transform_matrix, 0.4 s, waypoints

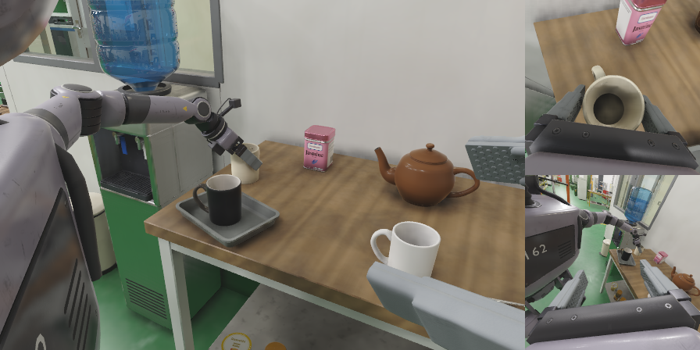R 377 -71 374, -31 91 -27, 82 40 41, 94. L 454 731 65, 65 14 -75, 22 -98 0, 94. Camera 232 -209 488, 24 86 -44, 96 -27 -1
right matrix: -0.483 0.818 -0.312 0.377 0.095 0.404 0.910 -0.071 0.870 0.410 -0.272 0.374; gripper: 0.094
left matrix: 0.728 0.219 0.650 0.454 0.165 -0.976 0.144 0.731 0.666 0.003 -0.746 0.065; gripper: 0.094

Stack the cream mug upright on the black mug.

right matrix: -0.483 0.818 -0.313 0.377 0.095 0.404 0.910 -0.071 0.870 0.410 -0.273 0.374
left matrix: 0.729 0.213 0.651 0.454 0.159 -0.977 0.141 0.731 0.666 0.000 -0.746 0.065; gripper: 0.068
